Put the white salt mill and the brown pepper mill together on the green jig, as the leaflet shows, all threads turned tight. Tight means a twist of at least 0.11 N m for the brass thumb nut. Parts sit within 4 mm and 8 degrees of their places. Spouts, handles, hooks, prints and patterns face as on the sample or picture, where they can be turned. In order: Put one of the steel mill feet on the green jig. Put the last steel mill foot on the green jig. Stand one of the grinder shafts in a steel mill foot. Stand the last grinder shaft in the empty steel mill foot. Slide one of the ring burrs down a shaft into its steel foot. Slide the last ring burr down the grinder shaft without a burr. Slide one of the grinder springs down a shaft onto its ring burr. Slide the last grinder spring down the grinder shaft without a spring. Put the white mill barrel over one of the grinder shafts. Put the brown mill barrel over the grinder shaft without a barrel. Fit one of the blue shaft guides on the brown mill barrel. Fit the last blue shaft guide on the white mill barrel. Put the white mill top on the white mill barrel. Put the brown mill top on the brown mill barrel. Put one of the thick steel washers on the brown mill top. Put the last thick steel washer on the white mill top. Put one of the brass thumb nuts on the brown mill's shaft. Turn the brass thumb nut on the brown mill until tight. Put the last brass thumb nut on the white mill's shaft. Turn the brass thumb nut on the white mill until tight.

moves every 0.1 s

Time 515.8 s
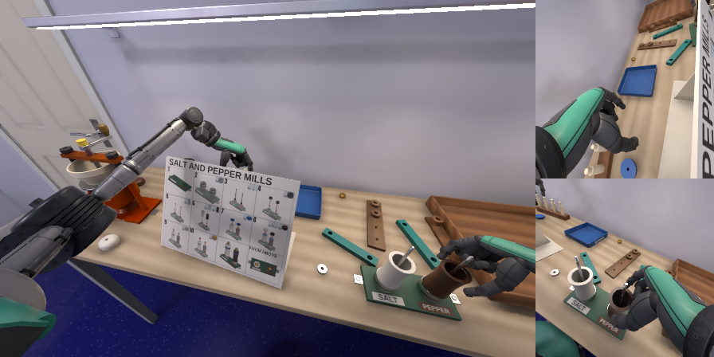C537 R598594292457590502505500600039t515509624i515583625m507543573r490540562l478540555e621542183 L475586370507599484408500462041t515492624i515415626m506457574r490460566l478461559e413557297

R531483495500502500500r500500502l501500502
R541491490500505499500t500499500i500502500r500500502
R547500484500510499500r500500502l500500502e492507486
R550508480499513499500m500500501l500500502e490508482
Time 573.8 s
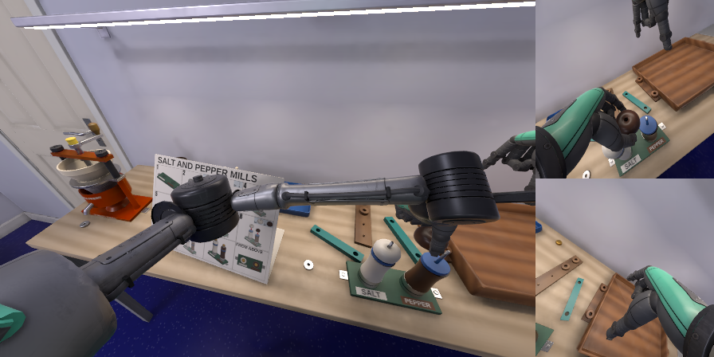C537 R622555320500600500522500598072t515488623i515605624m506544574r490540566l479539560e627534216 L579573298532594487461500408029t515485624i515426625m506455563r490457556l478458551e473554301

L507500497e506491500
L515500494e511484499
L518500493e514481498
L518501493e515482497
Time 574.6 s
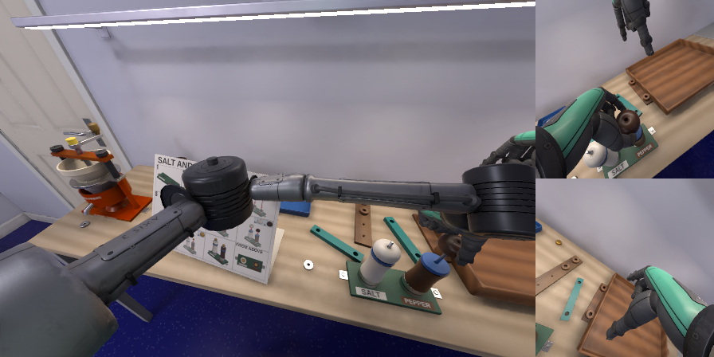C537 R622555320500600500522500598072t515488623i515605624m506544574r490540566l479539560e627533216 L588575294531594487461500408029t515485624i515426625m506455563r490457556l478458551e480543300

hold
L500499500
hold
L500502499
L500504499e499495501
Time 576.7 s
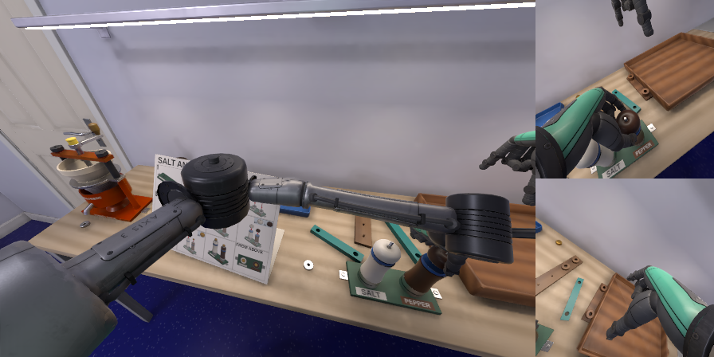C537 R622555320500600500522500598072t515488623i515605624m506544574r490540566l479539560e627534216 L588585294532594487461500408029t515485624i515426626m506455563r490457556l478458551e480543300

L500505500
L500506500
L500506499
L500505500
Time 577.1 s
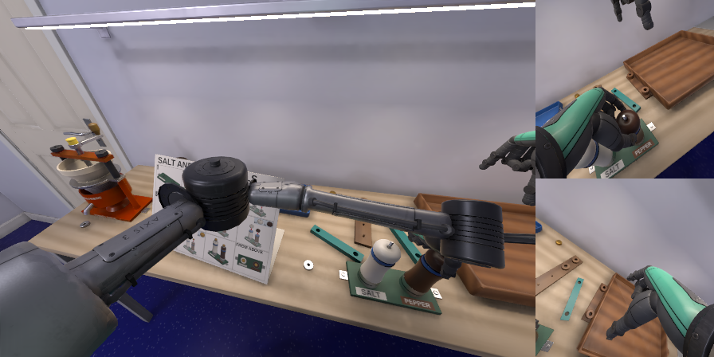C537 R622555320500600500522500598072t515488623i515605624m506544574r490540566l479539560e627534216 L589588294532594487461500408029t515485624i515426625m506455563r490457556l478458551e480544300

L500499500
L499499500
hold
L500500500
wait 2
Lt502485498i502515497
Lt501493499i501507499
Lt500501500i500499500
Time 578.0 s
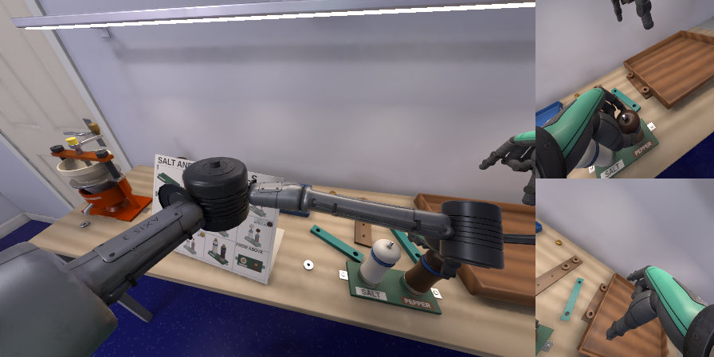C537 R622555320500600500522500598072t515488623i515605624m506544574r490540566l479539560e627534216 L588588294532594487461500408030t515485624i515426626m506455563r490457556l478458551e480545300

hold
Lt500501500i500498500
Lt500502500i500498500
Lt500504500i500496500
Lt500506500i500492500m500501505r500502503l501502503
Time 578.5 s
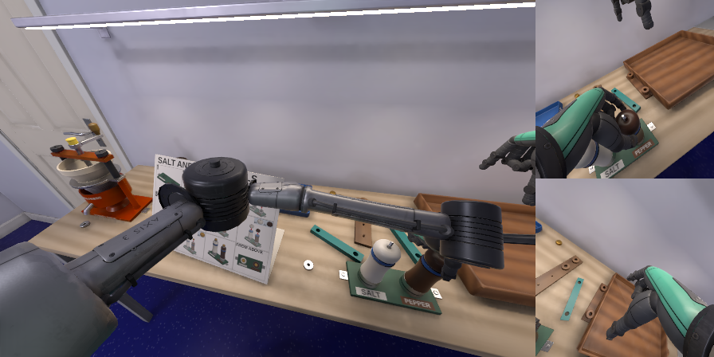C537 R622555320500600500522500598072t515488623i515605624m506544574r490540566l479539560e627534216 L588588294532594487461500408035t515488624i515422626m506455563r490457556l478458551e479545300

Lt500503500m500502507r500503504l500501503
Li500496500m500502507r500502506l501502506
Lm500500506l500501504
L498489501m500500505
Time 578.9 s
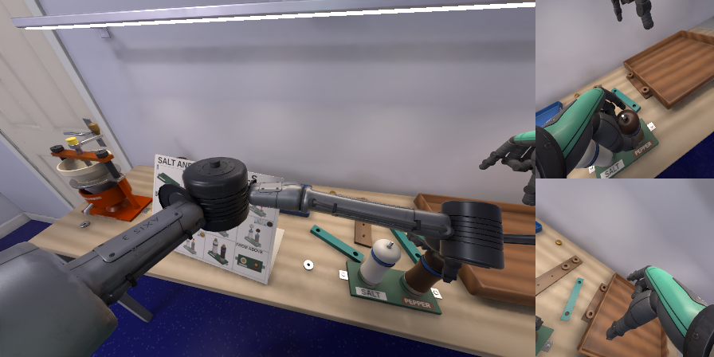C537 R622555320500600500522500598072t515488623i515605624m506544574r490540566l479539560e627534216 L588587294531594487461500408040t515491624i515416626m506457572r490460562l478460557e479545300

L495475502r500500502l500500502
L485467505500498500500r500500502e488480508
L472467509499495500500r500500502l501500502e479472512
L461470513499492501500t500499500r500500502e470475513
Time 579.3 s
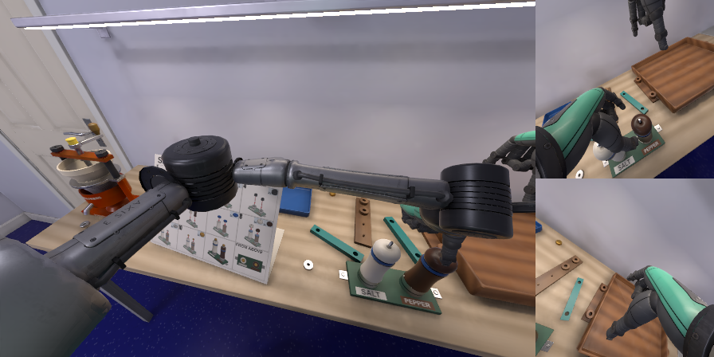C537 R622555320500600500522500598072t515488623i515605624m506544574r490540566l479539560e627534216 L580574297532594488466500406040t515491624i515416626m506457574r490460565l478461559e474537303

Rt500501500i500499500 L454474515500490501500e466483512
R490503499t500506502i500494502 L451476515500489501500e465488510
R476508497500499500500t500511501i500489501 L451477515499489501500e464489508
R463511496500498500500t500514500i500485498 L451476516499488501500
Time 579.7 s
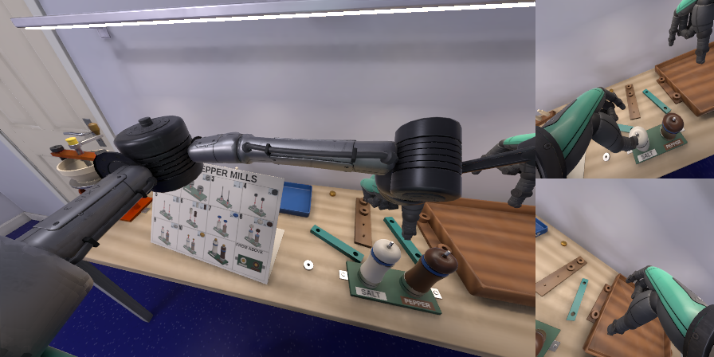C537 R615558319500600500521500598059t515496625i515596626m506544574r490540566l479539560e627534216 L560564304533594493481500402040t515491624i515416626m506457574r490460566l479460559e459531308

R454514495500497500500t500511498i500488496 L450476516500488501500
R449517495500497500500t500509493i500490489 L450476515500489502500
R447517495500497500500t500511487i501489485 L450477515499489502500e463488499
R448517495500497500500t501511485i501490487 L450480516499489501500
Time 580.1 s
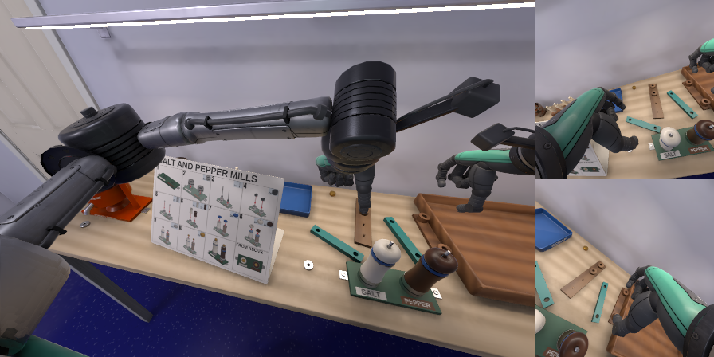C537 R594565317501600500517500599035t515512615i516579611m506544574r490540566l479539560e627535218 L539554311533594499498499400040t515491624i515416626m506457574r490460566l479460559e443527309

R449517495500497501500t501510488i500497493 L448482516500489501500
R448517494500497501500t500505494i500497498 L447487515500490502500
R448517494500497500500 L446491515500493501500
R448517495500497500500t500502500i500498500e494506527 L445496515500495501500e448504484
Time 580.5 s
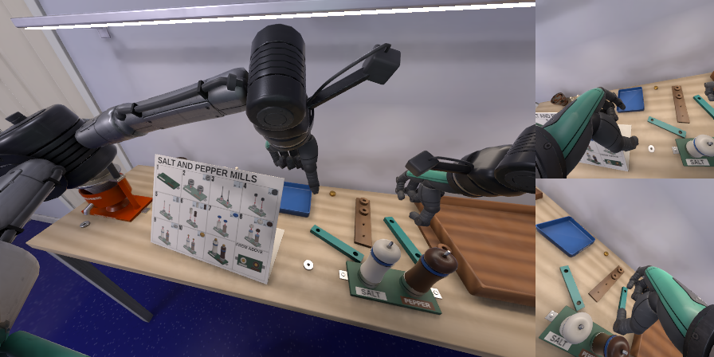C537 R574572315500600500513500599026t516519606i516575607m506544574r490540566l479539560e625538226 L520549316533594503509500400040t515491624i515416626m506457574r490460566l479460559e424527305

R448517495t500499500e492506530 L444500515499496501500e447505479
R451522495500498500500t500501500i500498500 L445502515499496501500e447506473
R455530495500497500500t501504499i501495499m500500498r500500498l500501498 L445504514500496501500
R462536496500497501500t500499500i500499500m500500499r500500499l500500499 L446504514500496501500
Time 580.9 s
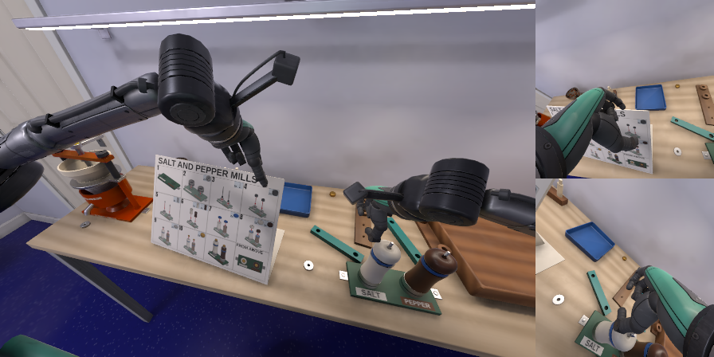C537 R552584313501600500509500600022t516521606i517571607m507544573r490540565l479539559e621543239 L493550324532595504516499401040t515491624i515416626m506457574r490460566l479460559e402530294

R467542496500498501500t501500500i500501500m500500501l500500501 L446504513500496501500
R470545496500498500500m500500501r500500501 L446503513500496501500
R470545496l500500501 L446503514500496501500
R471545496501499500500e484523517 L446504513500496500500
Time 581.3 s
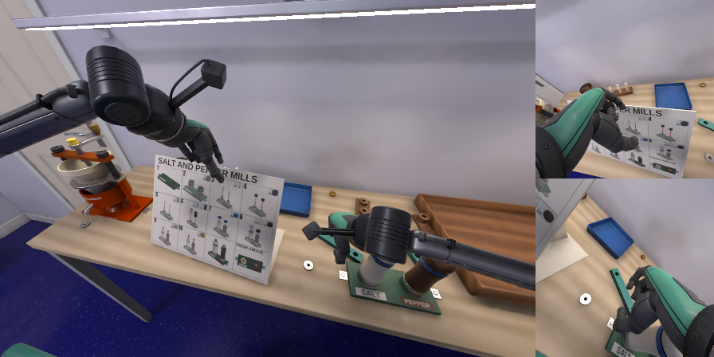C537 R539603311500600500507500600024t517520606i517573607m506544574r490540566l479539560e615553248 L470552330531595506521499402040t515491624i515416626m506457574r490460566l479460559e385532276

R472545497501498500500e483522516 L446505512500496500500
R476539497 L446509509500497501500
R481529497 L446512506500498501500
R489517498 L447517502
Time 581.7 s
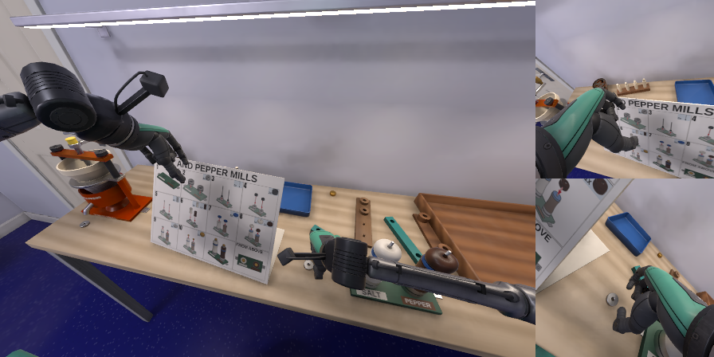C537 R529618310500600500506500600024t517520606i517573607m506544574r490540566l479539560e608561253 L447556334531595507525499403040t515491624i515416626m506457574r490460566l479460559e375531254

R496506499 L449521498
L451525497501498500500e496498453
L452528498500495501500
L454531500500491501500
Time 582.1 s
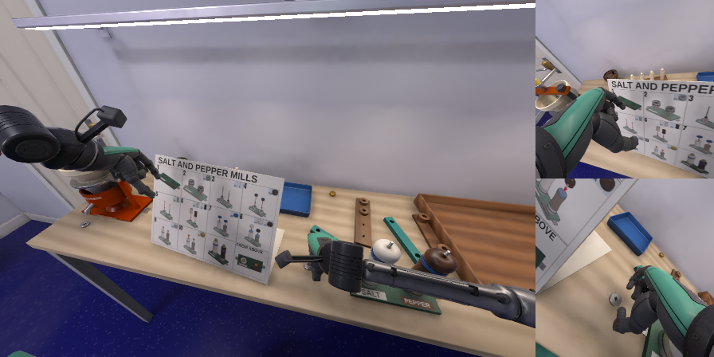C537 R529618310500600500506500600024t517520606i517573607m506544574r490540566l479539560e607562254 L426568333530595508530499405040t515491624i515416626m506457574r490460566l479460559e373530234

L456535501500487501500
R500500500 L458536502500485501500
L459537503500485501500
L459537503500484501500
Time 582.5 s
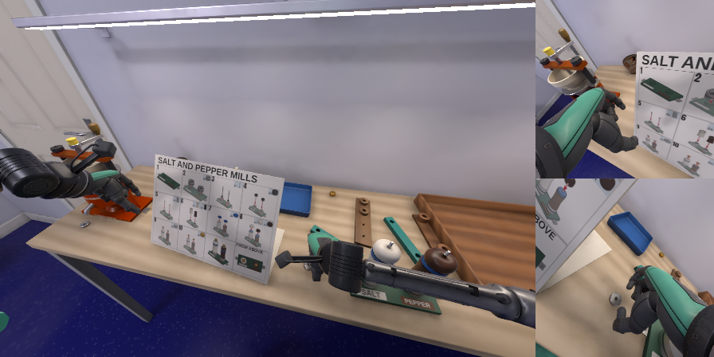C537 R529619310500600500506500600024t517520606i517573607m506544574r490540566l479539560e607563253 L407584335527595514549499413040t515491624i515416626m506457574r490460566l479460559e373528227

L459537503500484501500e500503501
L459537503500484502500
L460536504500485502500
L466532503500487501500
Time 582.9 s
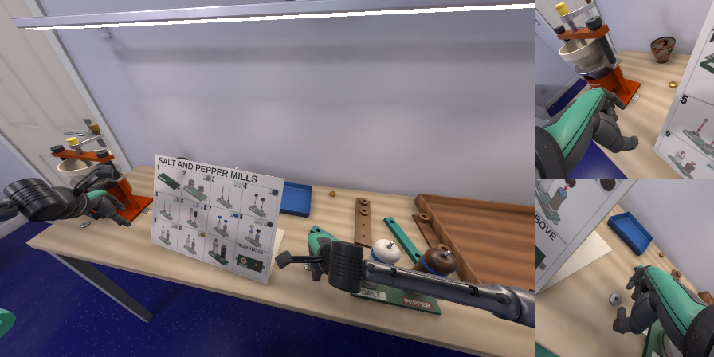C537 R529619310500600500506500600024t517520606i517573607m506544574r490540566l479539560e607563253 L390600336522596519567499426039t515491624i515416626m506457574r490460566l479460559e373529228

L474524502500489501500
L485514501500493501500
L494505501
hold
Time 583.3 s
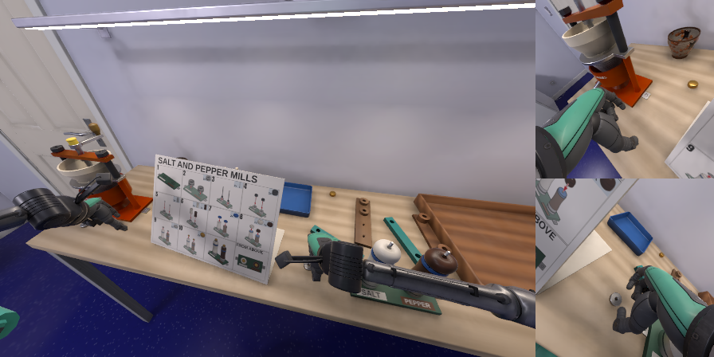C537 R529619310500600500506500600024t517520606i517573607m506544574r490540566l479539560e607563253 L384605337520596521573500432040t515491624i515416626m506457574r490460566l479460559e373530231

hold
hold
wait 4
R497505500500499501500
R494510499
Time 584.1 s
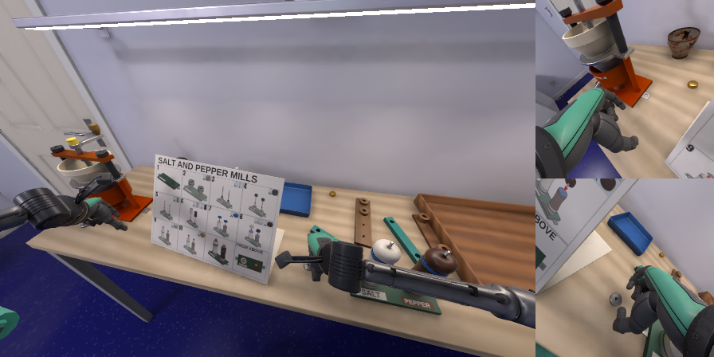C537 R528619310500600500505500600024t517520606i517573607m506544574r490540566l479539560e607563253 L384605337520596521573500432040t515491624i515416626m506457574r490460566l479460559e373530231

R495512499
R498510499 L500499500
R499506499
hold
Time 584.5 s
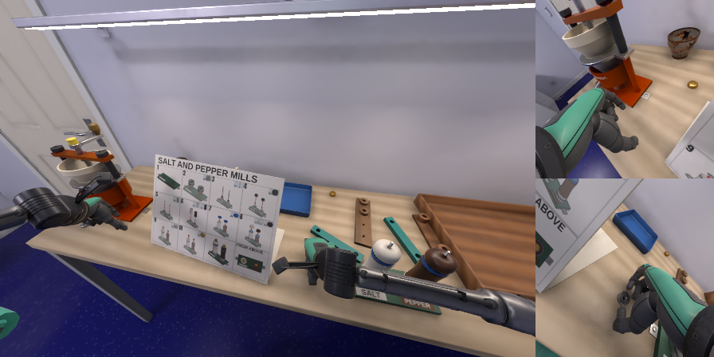C537 R527624310500600500505500600024t517520606i517573607m506544574r490540566l479539560e606565253 L385605337520596521573500432040t515491624i515416626m506457574r490460566l479460559e373530231

R500500500
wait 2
R500502500
R500505500
R500506500
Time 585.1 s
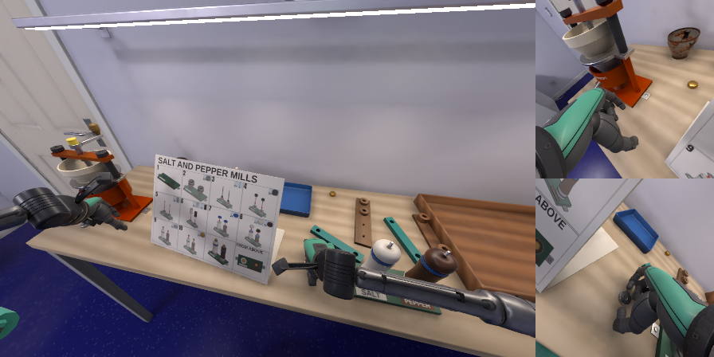C537 R527625310500600500505500600024t517520606i517573607m506544574r490540566l479539560e605566253 L385605337520596521573500432040t515491624i515416626m506457574r490460566l479460559e373530231

R500500500
Rt500500501i500501501
hold
hold
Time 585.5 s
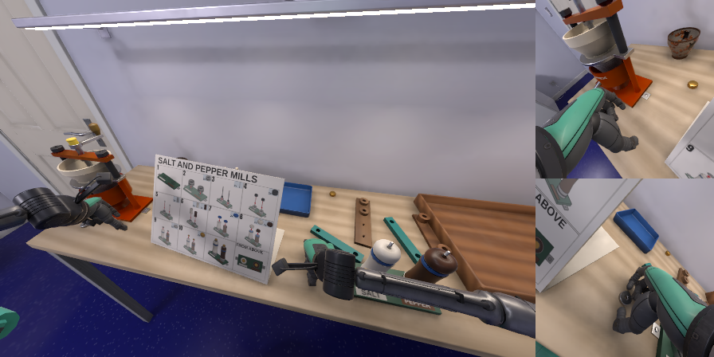C537 R527625310499600500505500600024t516520607i517574607m506544574r490540566l479539560e605566253 L385605337520596521573500432040t515491624i515416626m506457574r490460566l479460559e373530231

Rt499500500
hold
Rt500501500
Rt501505500i500495501
hold
R500501500499500500500i500495500
Rt500502500i501495500
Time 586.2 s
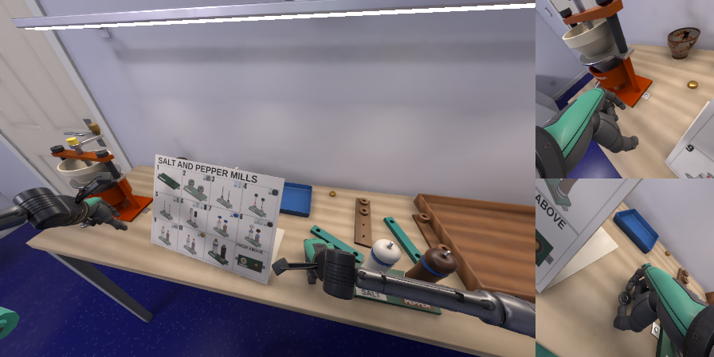C537 R527625310499600500505500600017t517524607i517569608m506544574r490540566l479539560e605566253 L385605337520596521573500432040t515491624i515416626m506457574r490460566l479460559e373530231

Rt500502500i501495500
R500500499t500502500i500495501
Rt500503500i500495501
Rt500499500i500499500
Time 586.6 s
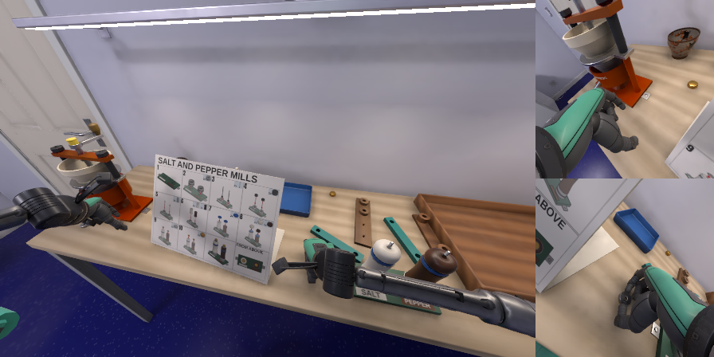C537 R527624310499600500505500600013t517526607i517564608m507544574r490540566l479539560e605566253 L385605337520596521573500432040t515491624i515416626m506457574r490460566l479460559e373530231

Rt500503498i501497498m500500499r500500499l500500499
Rt500506497i501494496m500500497r500500497l501500497
R500501500t500508497i501493497
Ri501493497m500500497r500500497l501500497
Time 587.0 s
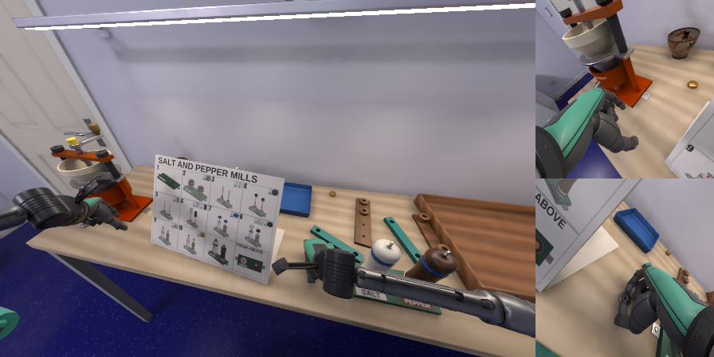C537 R527625310499600500505500600012t517528606i518564607m507544572r490540564l479539557e605566253 L385605337520596521573500432040t515491624i515416626m506457574r490460566l479460559e373530231

Rt501508497i502491496m500500497r500500497l501500497
Rm500500497
Rt500508497m500500497r500500497l500500498
Rm500500497r500500497l500500498
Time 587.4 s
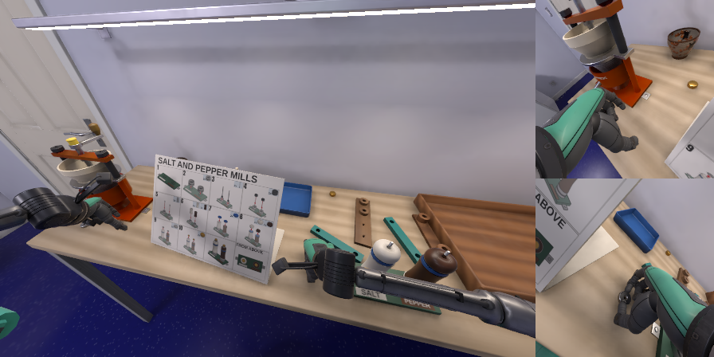C537 R527625310499600500505500600011t518528606i518564607m507544568r491540561l479539555e605566253 L384605337520596521573500432040t515491624i515416626m506457574r490460566l479460559e373530231

hold
Ri501490496m500500497r499501498l500501498
hold
R502493500500499500500
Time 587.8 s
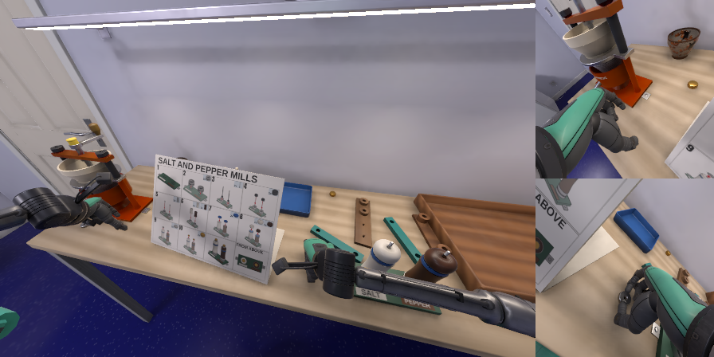C537 R527625310499600500505500600011t518528607i518564608m507544565r490541558l479540552e605566253 L385605337520596521573500432040t515491624i515416626m506457574r490460566l479460559e373530231

R506480499500498500500m500501498r500501499l500501499
R513466498500496500500
R521457497500494500500
R526453496500493500500r500501499l500501499
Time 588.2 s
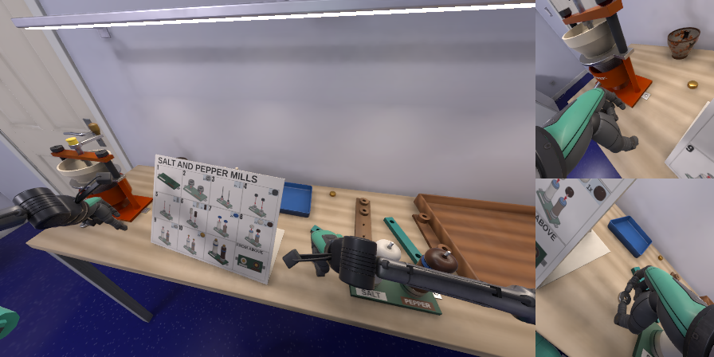C537 R532612309500600500499500600012t518528607i518564608m507545563r490541557l478541551e611559250 L385605337520596521573500432040t515491624i515416626m506457574r490460566l479460559e373530231

R527452496500492500500e524467477
R527452496499492500500
R527452496499492500500
R529455495500491500500
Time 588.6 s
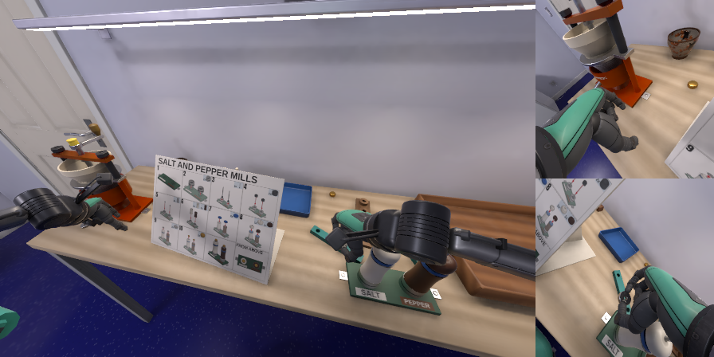C537 R543592307500600500487500599012t518528607i518564608m507545563r490542556l478542551e621546239 L384605337520596521573500432040t515491624i515416626m506457574r490460566l479460559e373530231

R534458494500490500500
R540467493499488500500
R546478492499486500500
R551489492499485500500
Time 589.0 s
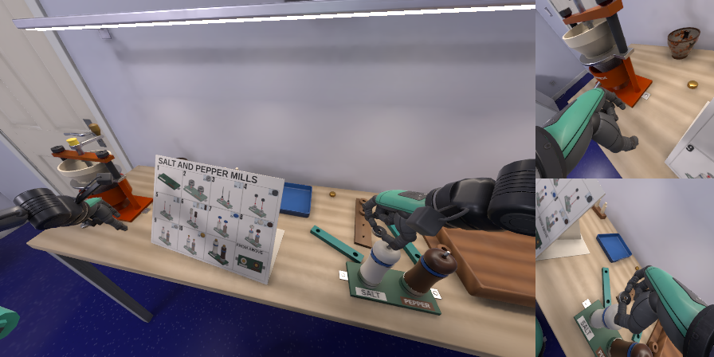C537 R560578304500600500470500595012t518528607i518564608m507545563r490542556l478542551e627538220 L385605337520596521573500432040t515491624i515416626m506457574r490460566l479460559e373530231

R553499491500484500500
R554505491500484500500t498507497i502490495r500501500
R553507490499484499500
R546505492499485499500
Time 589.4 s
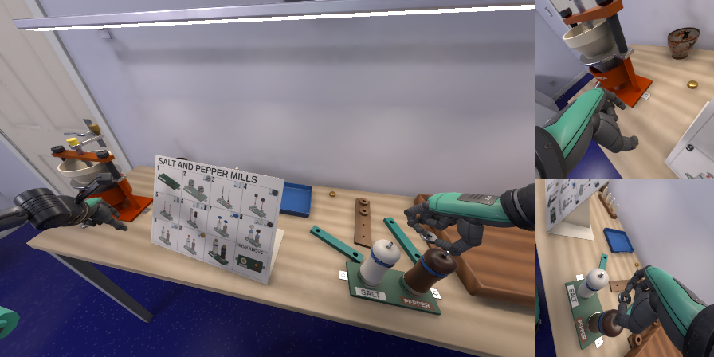C537 R583578301500600500449500586012t517528607i518564608m507545563r490543556l478542551e627534203 L385605337520596521573500432040t515491624i515416626m506457574r490460566l479460559e373530231

R536504494500488500500
R522502496500493500500
R509501498
hold
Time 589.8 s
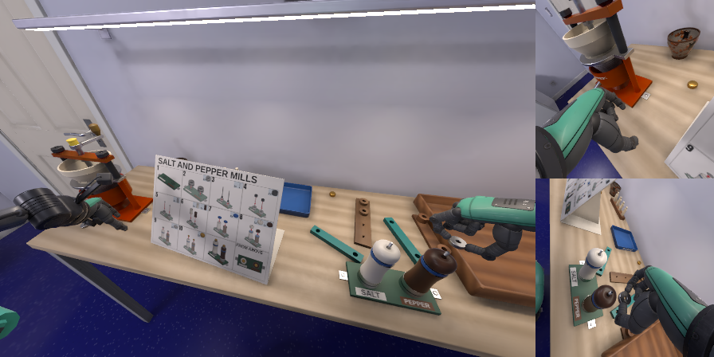C537 R593579299500600500440500580012t517528607i518564608m507545563r490543556l478542551e626533199 L384605337520596521573500432040t515491624i515416626m506457574r490460566l479460559e373530231

hold
hold
hold
Lt500503500i500496500
Lt500510501i500489501
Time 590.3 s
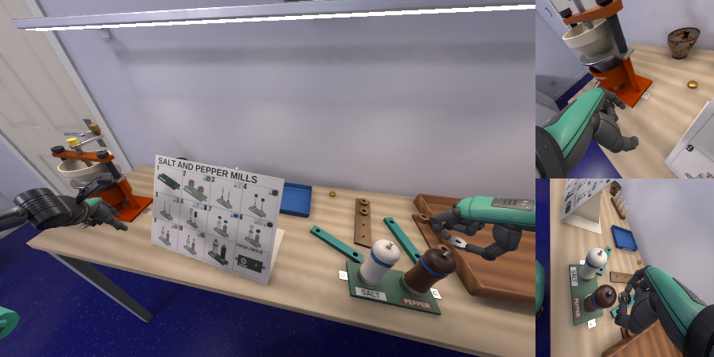C537 R593579299500600500440500580012t517528607i518564608m507545563r490543556l478542551e626533199 L385605337520596521573500432042t515492624i515413626m506457574r490460566l479460559e373530231

Lt500517500i500483499
Lt500518499i500484498
hold
hold
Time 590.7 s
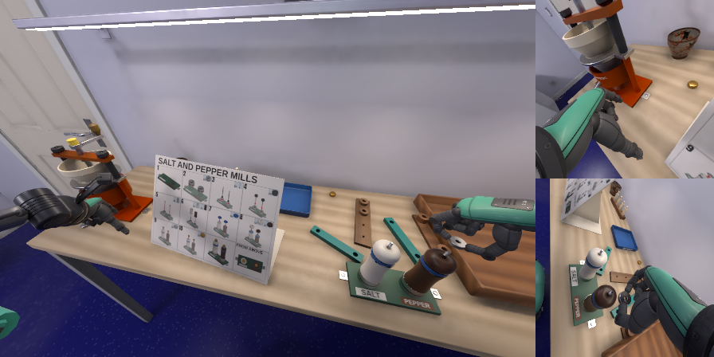C537 R593579299500600500440500580012t517528607i518564608m507545563r490543556l478542551e626533199 L385605337520596521573500432070t515511623i515395624m506457574r490460566l479460559e373530231

hold
hold
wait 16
R493500495 L489501491t500491501i500509501
R487500490 L477503481t500485501i500515501
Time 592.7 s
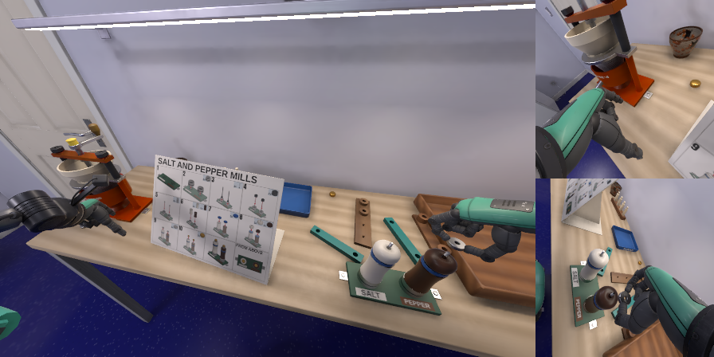C537 R591580297500600500440500580012t517528607i518564608m507545563r490543556l478542551e626533198 L381605335519596521573500432063t515507624i515401625m506457574r490460566l479460559e373529229

R486501489 L465505472t500485499i500515497
R489502491 L459506468t500488493i500513489
R494502495 L454507472t501488485i501513483
L451508481t501490485i501510487e503494491
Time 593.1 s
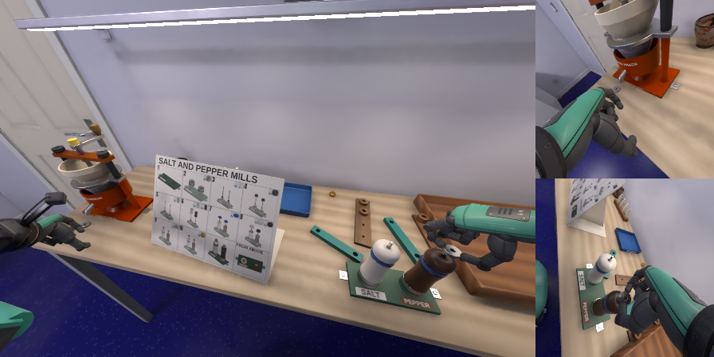C537 R587580295500600500440500580012t517528607i518564608m507545563r490543556l478542551e626532196 L364608323520596521573500432034t516488614i516421611m506457574r490460566l479460559e375524220

L450509495t501491489i501503493
L451510508t500495495i500503498
L456509524
L462509535t500498500i500502500
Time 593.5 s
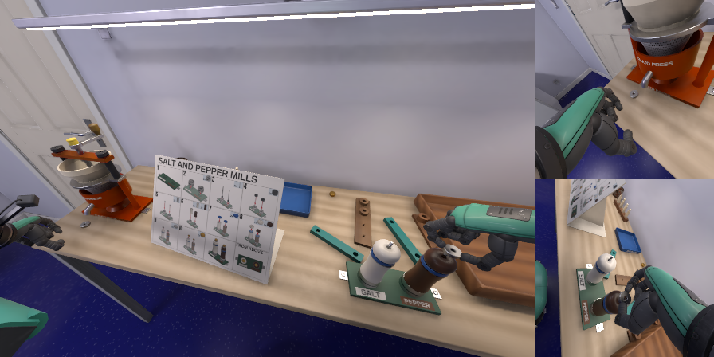C537 R587580295500600500440500580012t517528607i518564608m507545563r490543556l478542551e626532196 L344613329520596521573499432026t516481606i516425607m506457574r490460566l479460559e374524228

L470512543501500500500t500495499i500504499m500500498r500500499l500500499
L477515545t500499500i500501500m499500500r500500501l500501500
L484515538t500497499i500504499m500500499r500500499l500500499
L490513528t500502501i500499501m500500501r500500501l500500501
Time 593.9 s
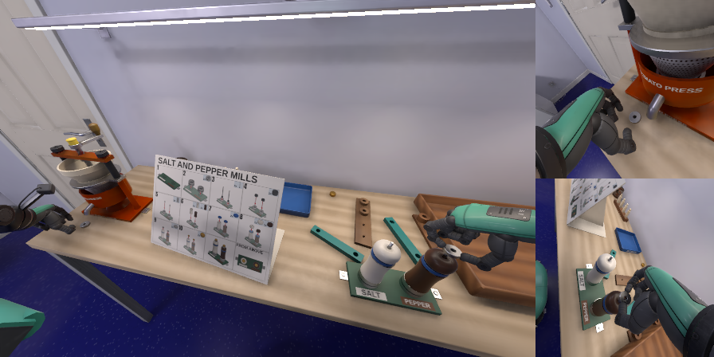C537 R587580295500600500440500580012t517528607i518564608m507545563r490543556l478542551e626532196 L335618345521595521573499432021t516478606i517428607m506457573r490460565l478461559e374533246

L495508514
L499502505
Lt500501500
hold
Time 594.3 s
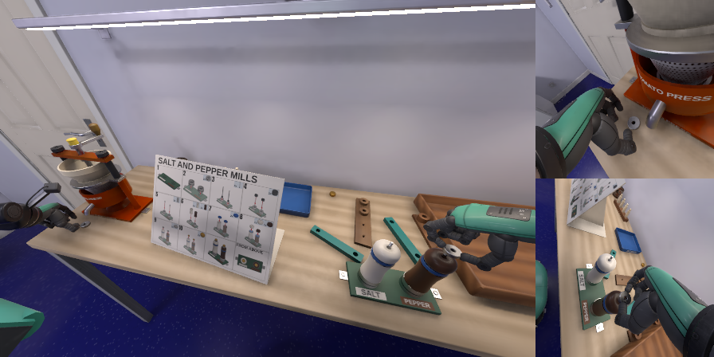C537 R587580295500600500440500580012t517528607i518564608m507545563r490543556l478542551e626532196 L334620348520596521573500432024t516480607i517427608m506457574r490460566l478461560e374536251

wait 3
Ri502489494 L500500500
hold
hold
R500501500
R500503500
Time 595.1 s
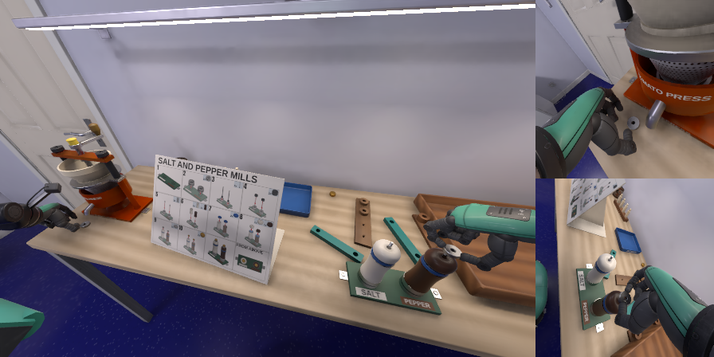C537 R587580295500600500440500580012t517528607i518564608m507545563r490543556l478542551e626532196 L334620348520596521573500432024t516480607i517427608m506457574r490460566l478461560e374536251

R500505500
R500505500
R500499500
hold
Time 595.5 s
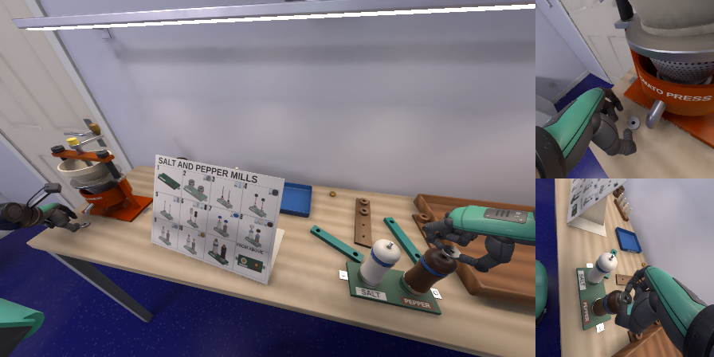C537 R587581295500600500440500580011t517528606i518564608m507545563r490543556l478542551e626532196 L334620348520596521573500432024t516480607i517427608m506457574r490460566l478461560e374536252

hold
hold
R500500499
hold
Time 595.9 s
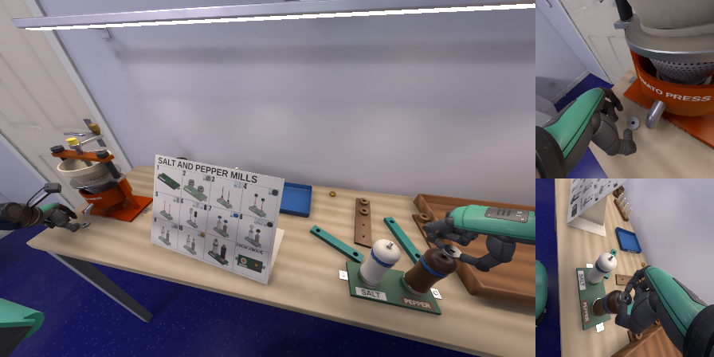C537 R587581295500600500440500580011t517528606i518564608m507545563r490543556l478542551e626532196 L334620348520596521573500432024t516480607i517427608m506457574r490460566l478461560e374536251

hold
R500502500
R500504500
R500505500
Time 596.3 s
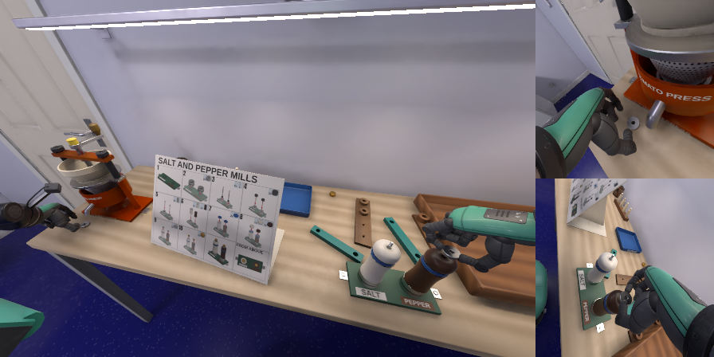C537 R587582295500600500440500580011t517529606i518564608m507545563r490543556l478542551e626532196 L334620348520596521573500432024t516480607i517427608m506457574r490460566l478461560e374536252

R500499500
hold
hold
hold
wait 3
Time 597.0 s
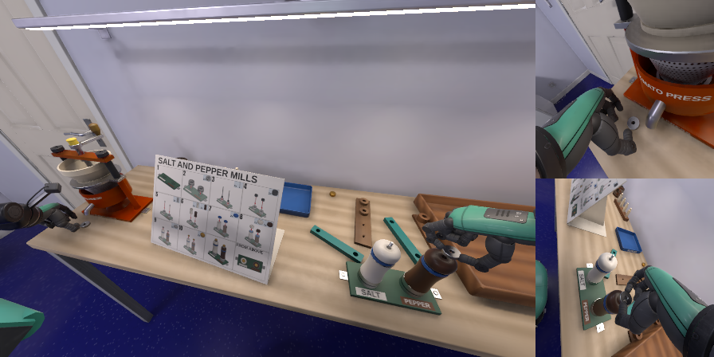C537 R587582295500600500440500580011t517529606i518564608m507545563r490543556l478542551e626532196 L334620348520596521573500432024t516480607i517427608m506457574r490460566l478461560e374536251

R500502500
R500504500
R500505500
R500505499
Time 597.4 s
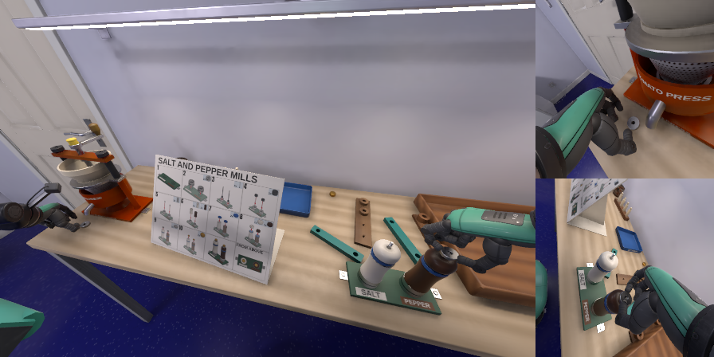C537 R587583295500600500440500580011t517529606i518564608m507545563r490543556l478542551e626532196 L334620348520596521573500432024t516480607i517427608m506457574r490460566l478461560e374536251

R500505499
R500504500t500506498
R500504500
R500504500
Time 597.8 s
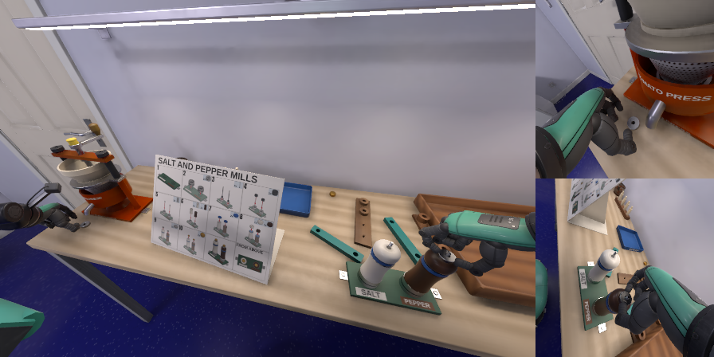C537 R587585295500600500440500580011t517528607i518564608m507545563r490543556l478542551e626532196 L334620348520596521573500432024t516480607i517427608m506457574r490460566l478461560e374536251

R500504500
R500504500
hold
R500499500
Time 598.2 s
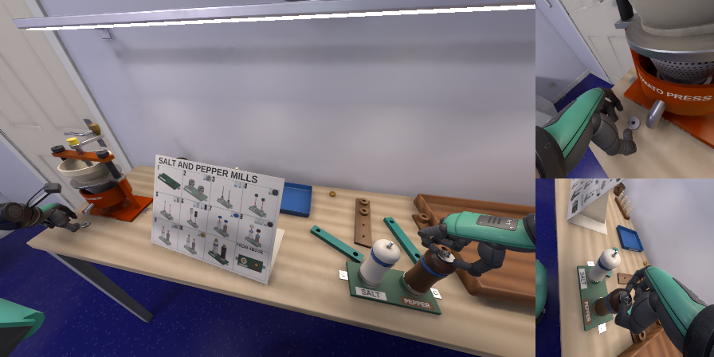C537 R587586295500600500440500580012t517528607i518564607m507545563r490543556l478542551e626532196 L334620348520596521573500432024t516480607i517427608m506457574r490460566l478461560e375536252

hold
R501500500
hold
hold
